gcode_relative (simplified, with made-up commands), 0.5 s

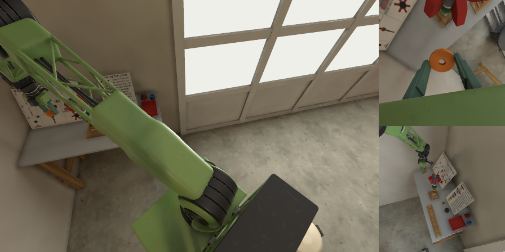R 992 236 331, 0 0 -100, -86 -51 0, 55. Base. Camera -7 143 1066, 43 -42 -80, -70 -71 0

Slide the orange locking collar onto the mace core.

G91 G1 X14.8 Y-96.6 Z50.6 A0.0 B0.0 C0.0 S46.1
